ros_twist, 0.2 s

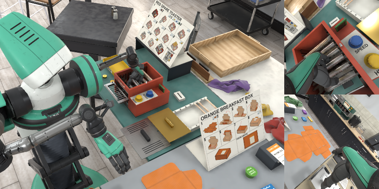R 482 88 370, 0 0 -100, 94 34 0, 96, tips 15 -12 123, 21 106 124, 4 106 125, -13 107 122, -28 104 102. L -73 553 113, -2 -44 -90, -4 -90 44, 32, tips 15 -16 125, 15 -82 127, 7 -44 66, -10 -40 59, -21 -39 53. Base. Camera 1061 -251 1320, -58 45 -68, 58 81 4

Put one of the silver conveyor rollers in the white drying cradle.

right_twist: {linear: {x: 0.000, y: 0.000, z: 0.000}, angular: {x: 0.00, y: 0.00, z: 0.00}}
right_gripper: {position: 0.096}
right_thumb: {thumb_x: 0.000, thumb_y: 0.000, thumb_z: 0.000}
right_index: {index_x: 0.000, index_y: 0.000, index_z: 0.000}
right_middle: {middle_x: 0.000, middle_y: 0.000, middle_z: 0.000}
right_ring: {ring_x: 0.000, ring_y: 0.000, ring_z: 0.000}
right_little: {little_x: 0.000, little_y: 0.000, little_z: 0.000}
left_twist: {linear: {x: 0.001, y: 0.006, z: 0.000}, angular: {x: 0.06, y: 0.00, z: 0.00}}
left_gripper: {position: 0.031}
left_thumb: {thumb_x: -0.001, thumb_y: -0.003, thumb_z: 0.000}
left_index: {index_x: -0.001, index_y: 0.002, index_z: 0.000}
left_middle: {middle_x: 0.000, middle_y: 0.000, middle_z: -0.014}
left_ring: {ring_x: 0.000, ring_y: -0.004, ring_z: -0.008}
left_little: {little_x: -0.002, little_y: -0.005, little_z: -0.006}
cmd_vel: {linear: {x: 0.000, y: 0.000}, angular: {z: 0.00}}
